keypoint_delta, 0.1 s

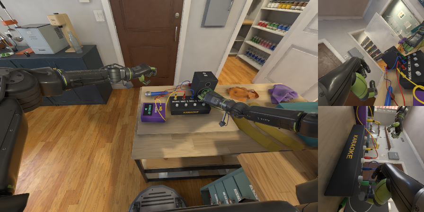R 304 471 537, 5 49 87, -93 -29 22, 15, tips 17 26 106, 17 68 107, 7 44 74, -10 40 66, -22 39 59. L -40 339 553, 48 79 39, -66 61 -43, 14, tips 17 -27 106, 17 -68 108, 7 -44 74, -10 -40 66, -21 -39 60. Base. Camera 577, 0 72 70, 100 0 0

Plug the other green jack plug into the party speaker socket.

R500492500499511494510509496t500500500i500500500m500499500r500500500l500500500 L500500500496503499502497503t500501500i500500500m500500500r500500499l500500499 B500500500
